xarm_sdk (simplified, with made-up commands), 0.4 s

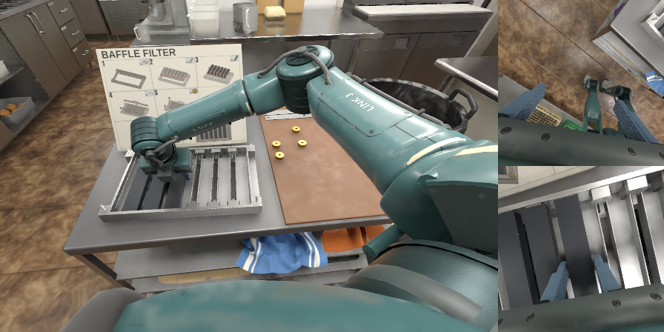R 548 -75 32, 31 -15 -94, -44 -90 0, 40. L 337 277 239, 0 1 -100, 0 -100 -1, 110. Base. Head -30 46. Camera 99 -40 492, 60 -35 -72, -50 -87 0
right.set_servo_cartesian([547.7, -75.0, 31.6, -180.0, -20.5, -26.2])
right.set_gripper_position(311)
left.set_servo_cartesian([336.6, 277.4, 239.0, -179.6, -0.1, 0.0])
left.set_gripper_position(850)
base.move(0.0, 0.0, 0.0)
head.move(-30.1, 46.0)

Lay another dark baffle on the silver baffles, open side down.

right.set_servo_cartesian([547.7, -75.1, 52.0, -180.0, -20.5, -26.2])
base.move(0.0, 0.2, 0.0)
